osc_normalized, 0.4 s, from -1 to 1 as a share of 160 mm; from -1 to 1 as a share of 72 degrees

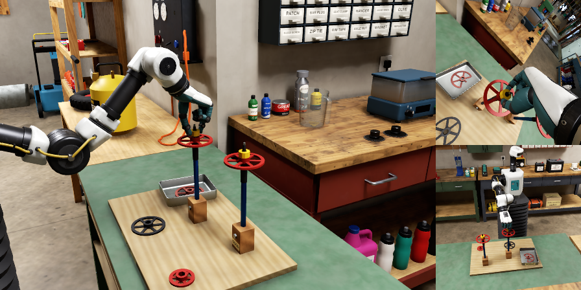R 655 -240 304, 0 1 -100, 100 8 0, 11, tips 14 28 124, 15 64 125, 6 43 67, -10 40 59, -21 39 54. Base. Camera 129 -1136 650, 52 78 -35, 83 -56 -1

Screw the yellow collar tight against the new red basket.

[-0.004, 0.002, -0.002, -0.006, 0.002, -0.585, 1.00, 0.000, 0.000, 0.000, 0.001, 0.006, 0.001, 0.001, 0.007, -0.020, -0.005, 0.010, -0.023, -0.003, 0.013, -0.023, 0.000, 0.000, 0.000]
